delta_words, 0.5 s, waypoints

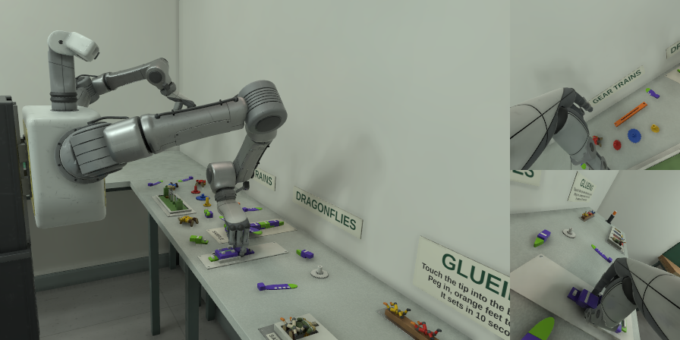R -26 522 1100, 3 100 0, 43 -1 -90, 13, tips 15 29 134, 17 69 136, 7 48 68, -11 47 60. L -272 240 1626, 0 100 0, -85 0 -52, 73, tips 9 10 133, 16 -112 134, 6 -47 80, -11 -44 72. Base. Camera 545, 1 25 97, 100 -4 0

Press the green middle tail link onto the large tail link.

R left 1 up 23 tipaway 0 open 16t499491500i500512499m500499507r500498507 L right 0 tipaway 0 open 1t500500500i500500501m500499501r500500500 B500500500
